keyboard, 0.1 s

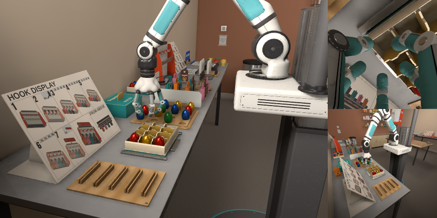R -64 363 1051, 0 100 0, -29 0 -96, 51, tips 0 -33 147, 32 -10 147, 20 27 147, -20 27 147, -31 -10 146. Base. Camera 467, 0 32 95, 100 -1 0

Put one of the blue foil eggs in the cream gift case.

> a8 w25
